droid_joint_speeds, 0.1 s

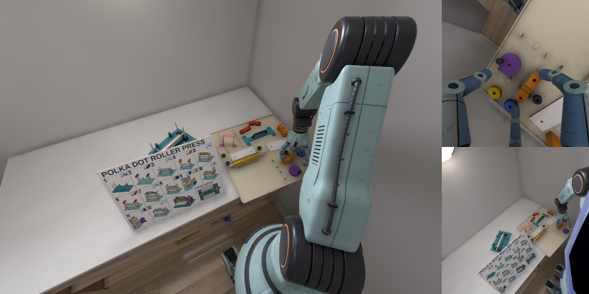R joints 41 37 109 -11 43 -35, 267 -315 66, -30 -1 -95, 95 5 -30, 90, tips 0 -53 146, 46 27 147, -46 27 146. Torso joints 290. Base. Head -26 54. Camera 37 178 732, 52 -25 -81, -44 -90 0

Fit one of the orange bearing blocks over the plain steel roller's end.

[-0.01, 0.12, -0.01, -0.02, -0.11, 0.04, 0.36, 0.000, 0.000, 0.000, 0.000, 0.000, 0.000, 0.000, 0.000, 0.000, 0.000, 0.000, 0.000, 0.00, 0.00, 0.00]
